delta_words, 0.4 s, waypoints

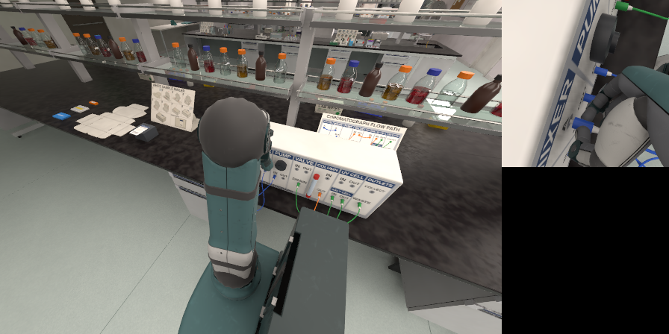R 43 566 594, -34 59 73, 60 74 -31, 1, tips 17 35 106, 18 56 108, 6 45 63. Base. Head -66 46. Camera 1559, 0 72 70, 100 0 0

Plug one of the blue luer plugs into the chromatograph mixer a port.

R right 3 up 1 away 10 tipaway 0 close 1t503517490i504483487m500500500 B500500500 E501500
